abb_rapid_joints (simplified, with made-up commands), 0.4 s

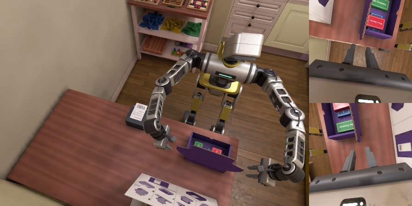R joints 96 20 -71 33 -77 103 -73, 597 -171 1040, -6 45 -89, 100 5 -4, 28. L joints 104 27 -96 34 -56 98 -78, 593 229 1040, -4 -46 -89, -100 0 4, 28. Torso joints 356. Base. Camera 951 -96 2059, -47 -21 -86, -36 93 -3
T_ROB_R: MoveAbsJ [96.5,19.5,-70.8,33.0,-77.5,102.7,-72.8], v10, fine, tool0;
T_ROB_R: g_MoveTo 27.7;
T_ROB_L: MoveAbsJ [103.7,26.7,-96.4,33.5,-55.5,98.2,-78.2], v10, fine, tool0;
T_ROB_L: g_MoveTo 28.1;
Set_torso [356.1];
Set_base [0.0,0.0,0.0];

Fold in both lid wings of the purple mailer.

T_ROB_R: MoveAbsJ [95.0,19.9,-70.6,36.8,-77.3,100.7,-69.7], v50, fine, tool0;
T_ROB_L: MoveAbsJ [102.6,25.2,-96.1,33.2,-55.7,97.2,-78.7], v40, fine, tool0;
Set_base [0.2,0.1,0.0];
